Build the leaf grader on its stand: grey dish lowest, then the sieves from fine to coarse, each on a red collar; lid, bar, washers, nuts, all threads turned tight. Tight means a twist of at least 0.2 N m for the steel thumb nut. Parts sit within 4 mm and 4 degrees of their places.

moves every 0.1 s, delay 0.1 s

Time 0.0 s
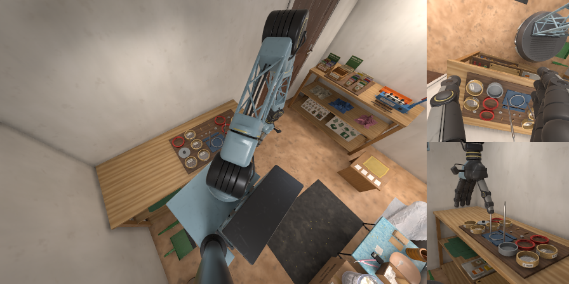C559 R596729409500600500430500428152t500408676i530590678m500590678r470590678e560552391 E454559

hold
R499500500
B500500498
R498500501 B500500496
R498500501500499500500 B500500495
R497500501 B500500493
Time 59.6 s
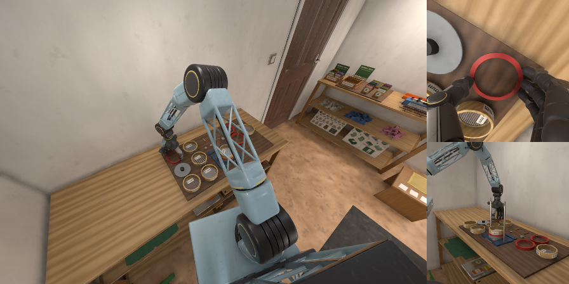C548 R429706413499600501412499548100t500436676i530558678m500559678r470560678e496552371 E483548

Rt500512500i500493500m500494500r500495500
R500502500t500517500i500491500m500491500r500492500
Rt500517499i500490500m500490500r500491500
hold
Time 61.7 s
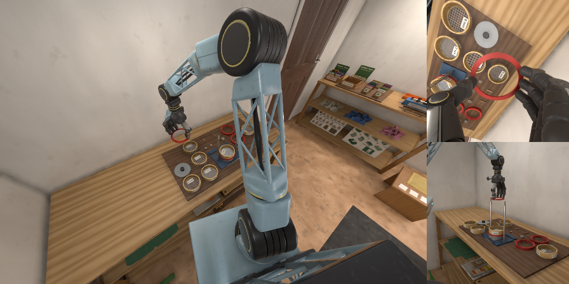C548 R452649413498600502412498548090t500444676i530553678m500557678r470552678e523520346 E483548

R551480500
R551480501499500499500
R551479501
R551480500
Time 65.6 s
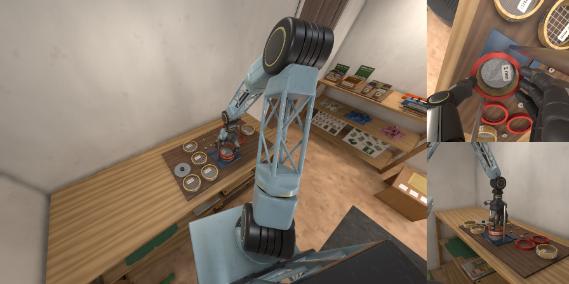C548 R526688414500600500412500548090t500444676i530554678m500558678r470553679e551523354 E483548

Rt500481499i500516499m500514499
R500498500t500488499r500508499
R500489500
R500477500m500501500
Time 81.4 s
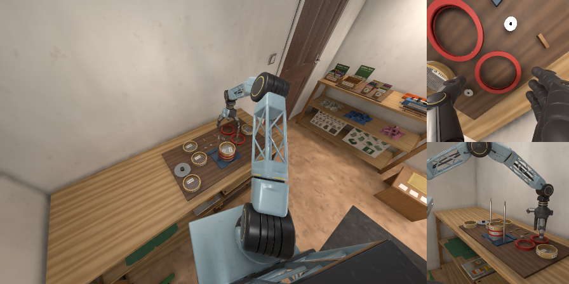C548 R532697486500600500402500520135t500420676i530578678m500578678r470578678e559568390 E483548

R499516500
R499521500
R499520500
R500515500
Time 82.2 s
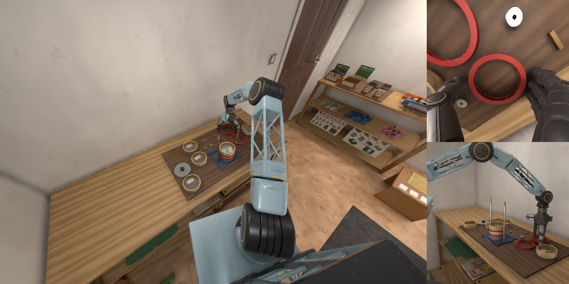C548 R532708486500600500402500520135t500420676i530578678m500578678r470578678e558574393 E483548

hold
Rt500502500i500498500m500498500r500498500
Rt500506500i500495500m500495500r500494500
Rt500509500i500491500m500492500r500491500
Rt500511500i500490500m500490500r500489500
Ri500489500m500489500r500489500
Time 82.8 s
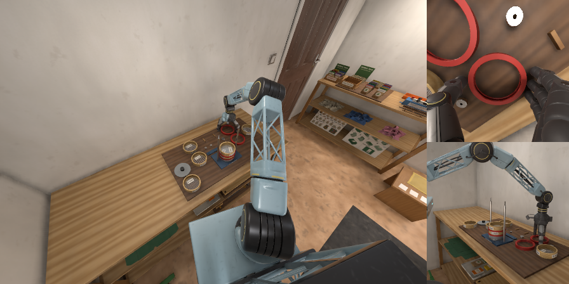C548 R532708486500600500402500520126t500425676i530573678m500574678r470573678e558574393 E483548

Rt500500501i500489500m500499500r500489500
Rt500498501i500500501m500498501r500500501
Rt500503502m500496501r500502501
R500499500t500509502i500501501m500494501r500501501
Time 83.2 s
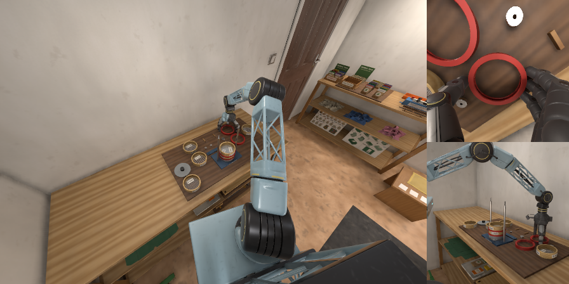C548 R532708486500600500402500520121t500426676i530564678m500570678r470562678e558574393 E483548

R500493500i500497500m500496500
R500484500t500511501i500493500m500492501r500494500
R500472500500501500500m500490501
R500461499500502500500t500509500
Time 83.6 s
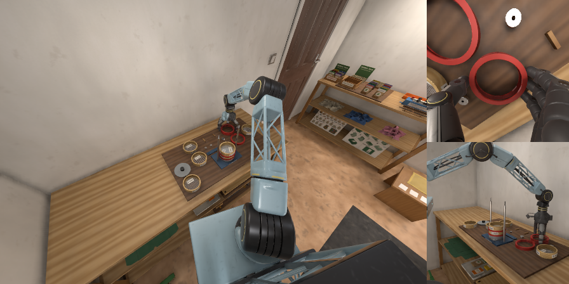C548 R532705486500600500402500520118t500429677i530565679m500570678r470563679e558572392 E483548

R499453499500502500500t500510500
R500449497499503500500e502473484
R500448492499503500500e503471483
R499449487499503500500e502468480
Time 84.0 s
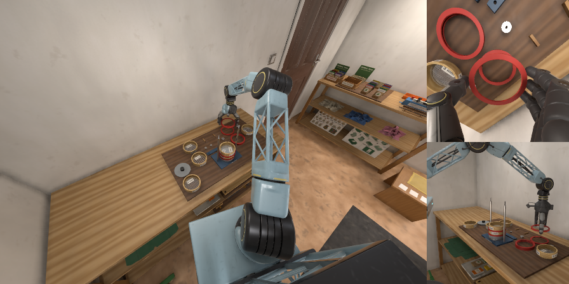C548 R532686485500600500403500524118t500429676i530564679m500569678r470562679e558561387 E483548

R498450482500503500500e501466477
R498453477500503500500
R498456470499503500500
R496460465499503500500
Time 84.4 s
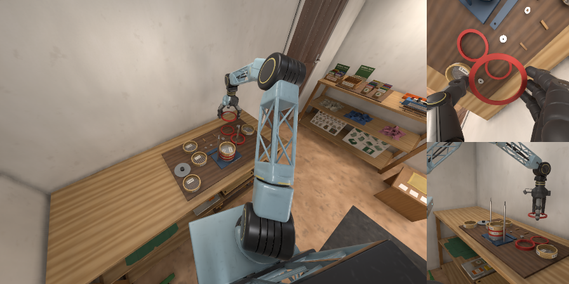C548 R531664478500600501404500528117t500429676i530564679m500569678r470562679e559546376 E483548

R496465462499503500500
R496468459499503500500
R496470456499503500500
R496472454499503500500
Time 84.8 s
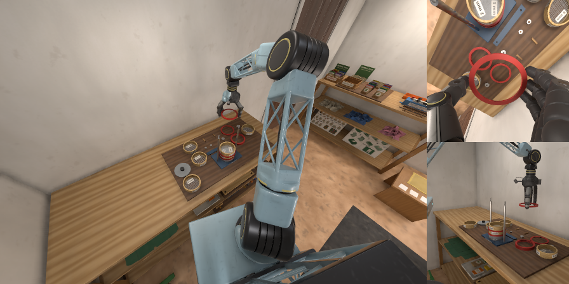C548 R530648461500600501405500532118t500429676i530564679m500569678r470562679e558530360 E483548

R496473454499503500500
R496473455499503500500
R495475454
R496480452499503501500
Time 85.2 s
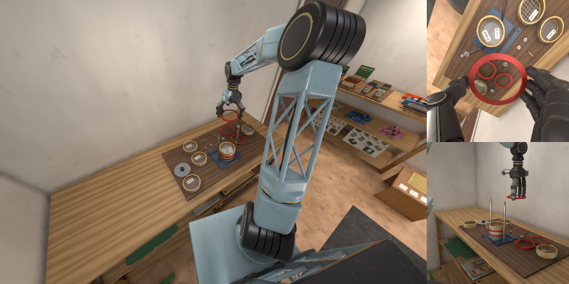C548 R528636441500600501407500536118t500429676i530564679m500569678r470562679e556516341 E483548

R496491452499503501500
R496505455499503500500
R496525465498503500500
R497541476498503500500
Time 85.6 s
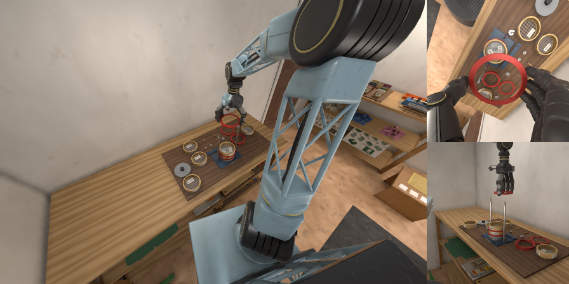C548 R527632424500600501408499540118t500429676i530564679m500569678r470562679e552507323 E483548

R499549488499503500500e506508520
R500552495500503500500
R501553499500502500500
R500553500500502500500
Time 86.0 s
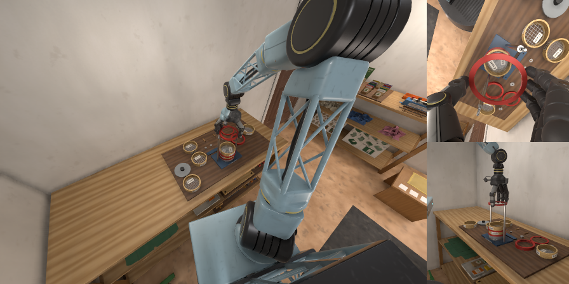C548 R526652414500600500411500545118t500429676i530564679m500569678r470562679e553509330 E483548

R500549500500502500500
R500545499501502500500
R500534500
R500522500501501500500
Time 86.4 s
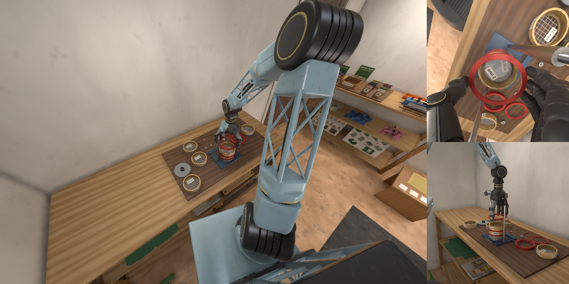C548 R526674414500600499412500547118t500429676i530564679m500569678r470562679e554517344 E483548

R500510499
hold
R500500500
hold
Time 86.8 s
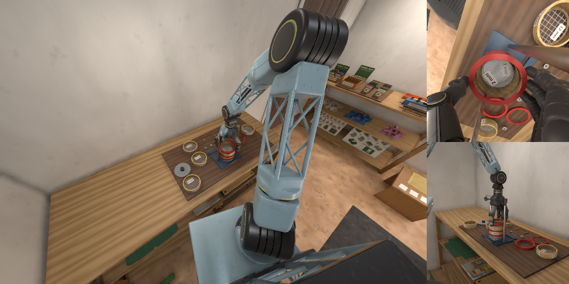C548 R526680414500600500412500548118t500429676i530564679m500569678r470562679e553520348 E483548

hold
R500504500
R501508499
R501509499
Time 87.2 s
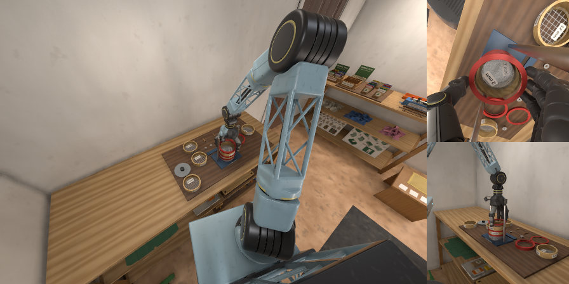C548 R526681414500600500412500548118t500429676i530564679m500569678r470562679e553520349 E483548

R500508500
R500506500
R500504500
R500502500
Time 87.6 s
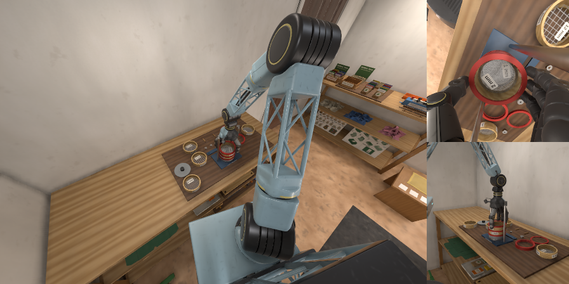C548 R526685414500600500412500548118t500429676i530564679m500569678r470562679e553522351 E483548

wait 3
Rt500507501i500496500m500493500r500498500
R500502500t500502500i500499500m500498500r500499500
Rt500499500i500501500m500501500r500501500
hold
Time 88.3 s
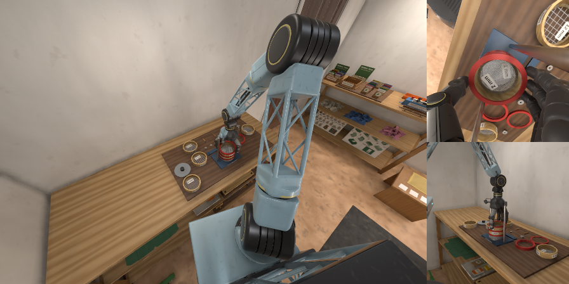C548 R526685414500600500412500548119t500428676i530564678m500570678r470562679e553522352 E483548

Ri500501500m500501500r500501500
Rt500499500i500502500m500501500r500502500
Rt500497500i500503500m500503500r500504500
R500498500t500494500i500508500m500506500r500509500
R500489500t500492500i500511500m500509500r500513500
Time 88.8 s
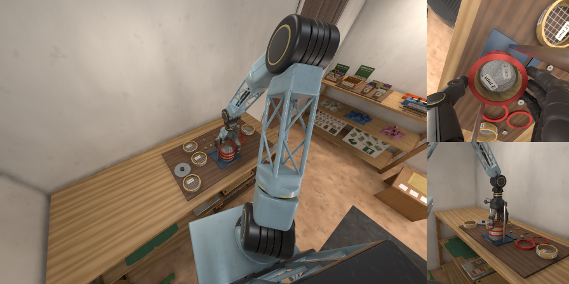C548 R526686414500600500412500548123t500426676i530567678m500572678r470564679e553522352 E483548

R500478500500501500500t500495500m500507500
R500464500500504500500m500503500r500507499
R500453500500507500500m500499500
R500447499500509500500
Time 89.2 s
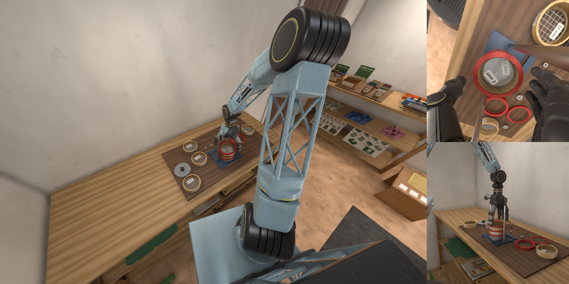C548 R526677414500600500414500551137t500419676i530577679m500580678r470576679e553518345 E483548

R500447499499509500500
R500448502499509500500
R503448505499509500500
R508450511499509500500
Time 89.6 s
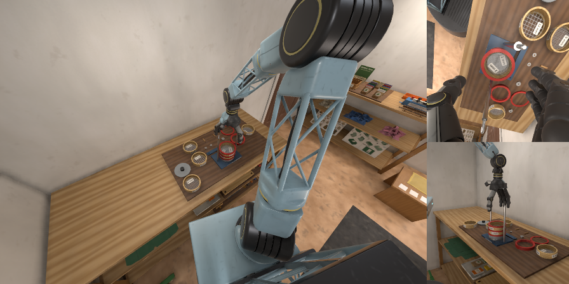C548 R526654414500600501421500562136t500419676i530577679m500578678r470578678e551509330 E483548

R514455518499509500500t500501500
R521469529500509500500
R527484537500509500500e513509519
R531499542499510500500
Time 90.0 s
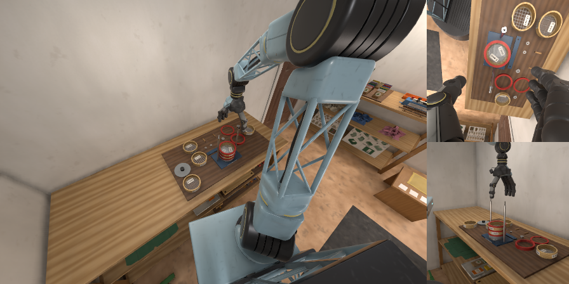C548 R532635422500600501430500572135t500420676i530577679m500578678r470578678e551507324 E483548

R532510543500510500500
R530516542500509500500
R530518540500509500500
R531519540501509499500
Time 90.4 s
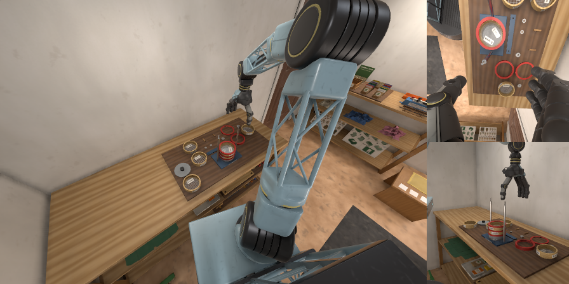C548 R545637440500600499441500581135t500420676i530577679m500578678r470578678e557514339 E483548

R530519540501509499500
R528519540501509500500
R528520540501509500500
R529522539501509499500
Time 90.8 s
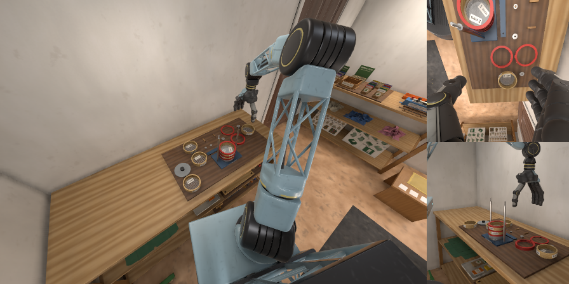C548 R558645457500600499453501588135t500420676i530577679m500578678r470578678e563525354 E483548

R527525537501509499500
R525532534501509499500
R522537531502509500500
R518542525502509500500
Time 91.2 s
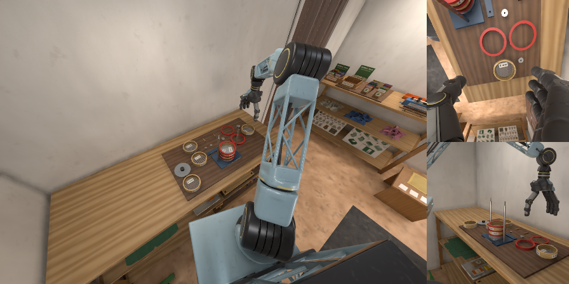C548 R569656473500600499466501594135t500420676i530577679m500578678r470578678e566540369 E483548

R514546520501509499500
R510551514501509499500
R506552509501509500500e505529518
R503549504501508500500e504525515
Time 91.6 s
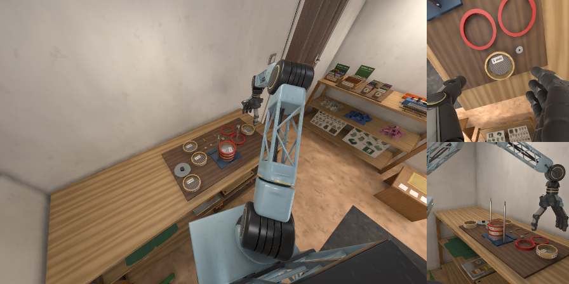C548 R576675482500600499479501598135t500420676i530577679m500578678r470578678e569554380 E483548

R501545501501506499500e501521512
R499534500501503499500
R499522499501501500500
R500510499
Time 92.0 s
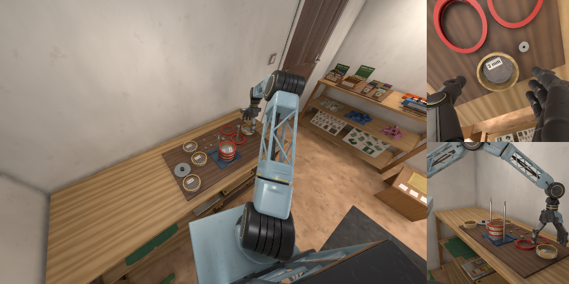C548 R577694484500600499488501599135t500420676i530577679m500578678r470578678e570564386 E483548

hold
hold
hold
hold
R500506500t500502500i500500499m500498500r500498500
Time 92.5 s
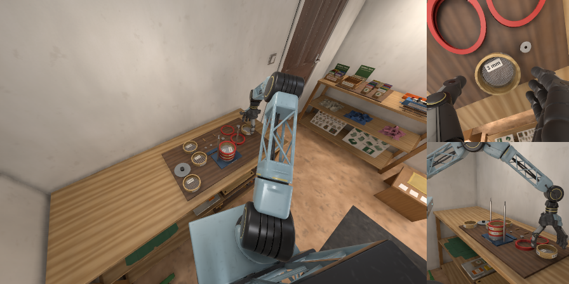C548 R577697484500600500489500599135t500420676i530577679m500578678r470578678e570565386 E483548

R500513500t500504500i500496499m500495500r500496500
R500517500t500503501i500499500m500498501r500498501
R500516500t500501500i500499500m500499500r500499500
R499513500t500499500i500499500m500499500r500499500
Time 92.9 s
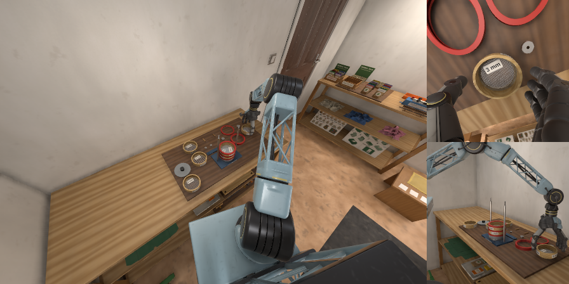C548 R577701484500600500489500599129t500423676i530575678m500575678r470575678e570568388 E483548

R499508500t500503500i500496500m500497500r500497500
R500504500t500501500i500499500m500499500r500499500
Rt500502500i500499500m500499500r500499500
hold
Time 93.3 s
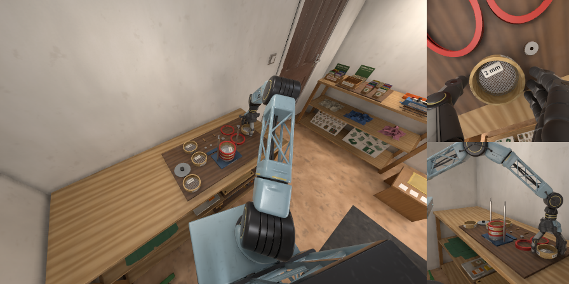C548 R577705484500600500489500599127t500423676i530573678m500574678r470574678e570570389 E483548

hold
Ri500498500m500499500r500499500
Rt500504500i500495500m500495500r500495500
Rt500507500i500491500m500492500r500492500
Rt500510500i500489500m500489500r500489500
Rt500510500i500489500m500489500r500489500
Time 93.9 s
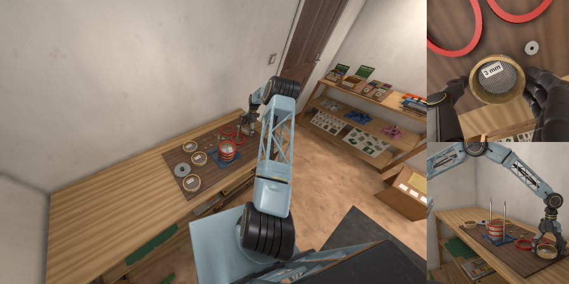C548 R577705484500600500489500599121t500426676i530570678m500571678r470571678e570570389 E483548

Ri500489500m500489500r500489500
Rt500494500i500494500m500501500r500495500
Ri500495500m500501500r500495500
Rt500501500i500499500m500499500r500499500
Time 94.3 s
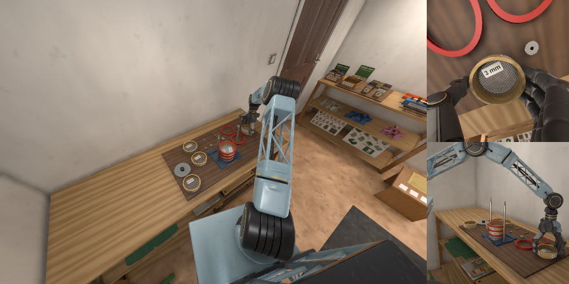C548 R577705484500600500489500599107t500432676i530557678m500563678r470557678e570570389 E483548

Rt500508500i500497500m500495500r500497500
Rt500513500i500495500m500492500r500495500
Ri500494500
R500498500t500511500i500492500m500491500r500495500
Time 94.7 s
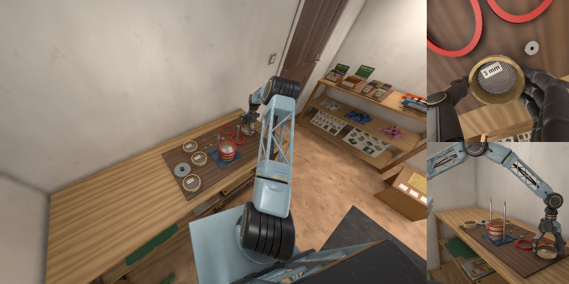C548 R577706484500600500489500599106t500433676i530556678m500562678r470554678e570570389 E483548

R500491500
R500482499
R500469499500498500500
R500459500500495500500
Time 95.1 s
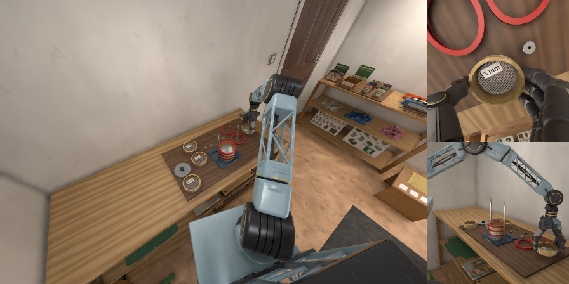C548 R577702483500600500489500599105t500433676i530555678m500561678r470553678e570568388 E483548

R500451501500493500500
R500447501500492500500
R500446500499492500500
R500446499499492500500
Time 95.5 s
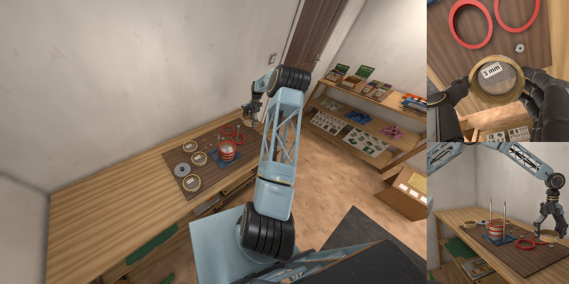C548 R577679484500600501478500597105t500433675i530555678m500561678r470553678e570558382 E483548

R500446500500492500500
R500446499500492500500
R497447496499492500500
R493450492499492500500
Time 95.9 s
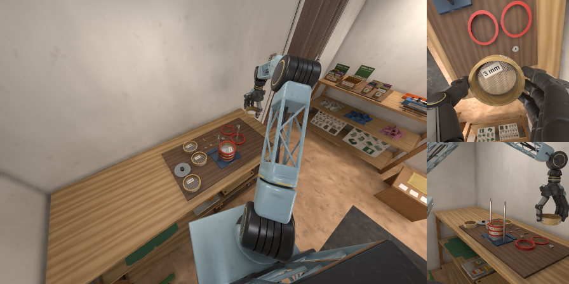C548 R577655483500600501466499594105t500433675i530555678m500561678r470553678e569548375 E483548

R485457481499492500500
R478466470500492500500e495467470
R472477462500492500500e494465467
R470486459499492500500
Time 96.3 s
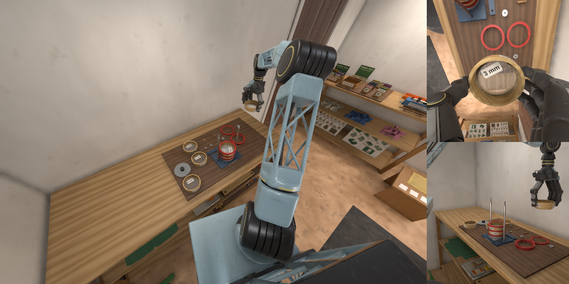C548 R569638474500600501454499589105t500433675i530555678m500561678r470553678e567536365 E483548

R469490458499492501500
R468490458499492501500
R469489457499492500500
R468490457499492500500
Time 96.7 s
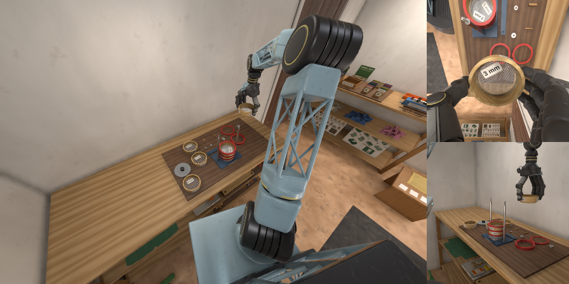C548 R556634455500600501444500583105t500433675i530555678m500561678r470553678e562522350 E483548

R468491458499492501500
R469490457499492501500
R469490458499492500500
R468490458499492500500
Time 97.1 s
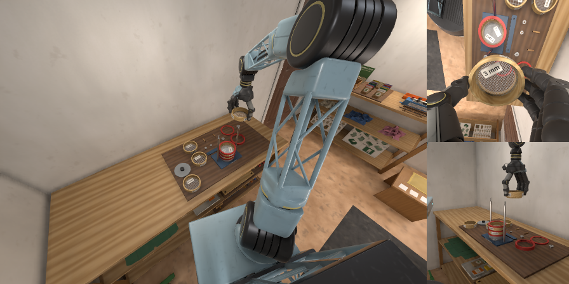C548 R542630436500600501434500575105t500433675i530555678m500561678r470553678e556512334 E483548

R468494458499492500500
R470501460499492501500
R476517468499493501500
R484533478499493500500
